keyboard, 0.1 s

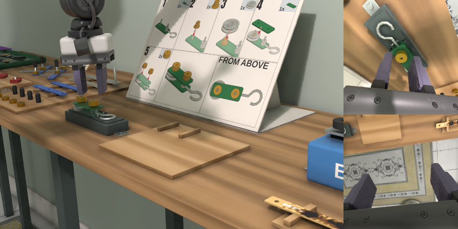R -85 -15 576, 28 92 29, 69 3 -73, 94. L -170 209 947, 3 100 -1, -99 3 10, 31. Camera 291, -1 28 96, 100 4 0

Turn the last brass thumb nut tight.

L> a4 r15 w2 k1 l3 z29
